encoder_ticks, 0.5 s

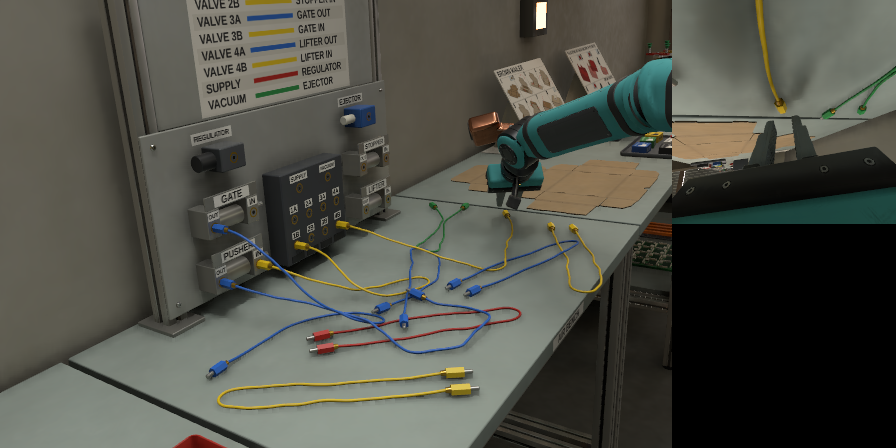R joints 5 16 93 -25 31 35, 943 -126 43, 63 -27 -73, 39 92 0, 23. Camera -236 702 472, 90 -31 -31, -35 -93 -7
2105,2231,3110,1767,2397,2447,23

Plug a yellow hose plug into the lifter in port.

2105,2239,3130,1744,2379,2475,0
